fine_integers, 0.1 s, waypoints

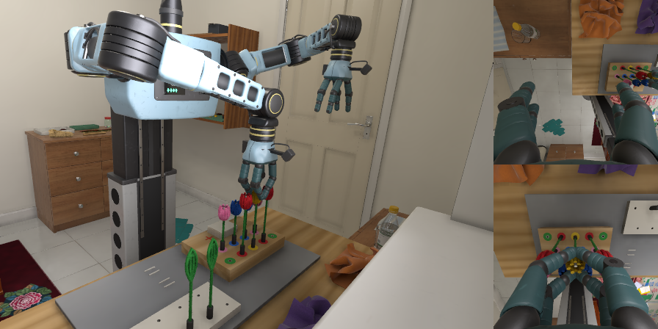R 400 8 200, 0 0 -100, 1 -100 0, 0, tips 19 -5 130, 19 5 130, -19 5 130, -19 -5 130. L 428 316 404, 0 0 -100, 0 -100 0, 112, tips 19 66 131, 19 -66 131, -19 -66 131, -19 66 131. Base. Camera 825 -554 465, -61 74 -27, 76 65 7
40031,765,19953,-31404,-167,61,0,1866,-473,12986,1857,472,13042,-1857,481,13016,-1857,-474,13032,42770,31551,40442,31411,9,-33,11170,1857,6610,13104,1857,-6607,13105,-1857,-6607,13104,-1857,6614,13102,0,0,0

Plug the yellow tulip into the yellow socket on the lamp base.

40067,854,19765,-31402,-169,44,833,1866,-1873,13086,1857,1772,13042,-1857,1781,13016,-1857,-1774,13032,42790,31498,40461,31417,19,-16,11170,1857,6610,13104,1857,-6607,13105,-1857,-6607,13104,-1857,6614,13101,7,16,0
